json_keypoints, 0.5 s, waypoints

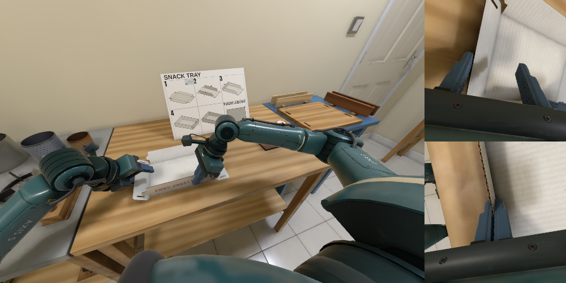R 400 -95 27, 3 47 -88, 100 -6 0, 1. L 470 68 49, 46 -37 -81, -5 -92 40, 61. Base. Camera 108 -33 420, 72 -30 -62, -39 -92 0
{"right": {"points": [395.9, -151.9, 132.6, 389.1, -94.7, 26.8, 410.4, -96.0, 26.8]}, "left": {"points": [414.2, 112.6, 145.8, 467.8, 30.8, 65.2, 471.6, 105.3, 33.1]}, "base": [0.0, 0.0, 0.000]}

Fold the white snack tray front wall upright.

{"right": {"points": [396.9, -150.2, 131.7, 390.5, -93.0, 25.9, 410.5, -94.2, 25.9]}, "left": {"points": [412.9, 108.4, 141.8, 466.8, 29.1, 63.3, 469.5, 83.5, 34.4]}, "base": [0.0, 0.1, 0.000]}
